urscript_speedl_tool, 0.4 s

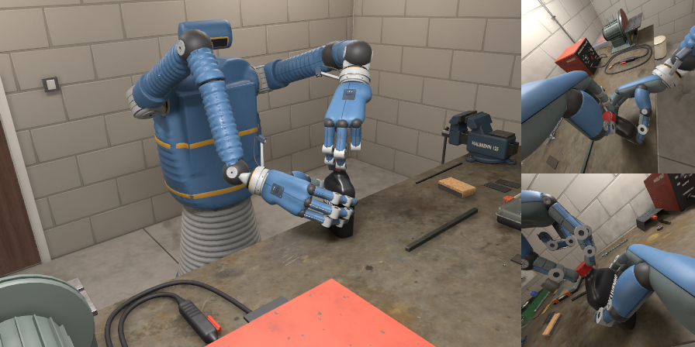R 200 573 1183, 89 34 31, 33 0 -94, 110, tips 26 7 198, 36 143 200, 7 143 199, -22 142 193. L 204 460 1187, 1 100 0, 34 0 94, 28, tips 27 -48 197, 42 -99 199, 10 -103 199, -19 -69 90. Camera 1594, -2 38 92, 100 5 0

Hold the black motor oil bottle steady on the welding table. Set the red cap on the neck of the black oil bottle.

speedl(in_tool([0.000, 0.000, -0.002, 0.00, 0.00, 0.00]), a=5) # right
rq_move(98) # right
set_thumb([0.000, 0.000, 0.000]) # right
set_index([0.000, 0.000, 0.000]) # right
set_middle([0.000, 0.000, 0.000]) # right
set_ring([0.000, 0.000, 0.000]) # right
speedl(in_tool([-0.005, -0.006, -0.003, 0.00, -0.01, -0.03]), a=5) # left
rq_move(200) # left
set_thumb([-0.002, 0.060, 0.016]) # left
set_index([0.004, -0.026, 0.006]) # left
set_middle([0.000, -0.039, 0.012]) # left
set_ring([0.000, 0.000, 0.000]) # left
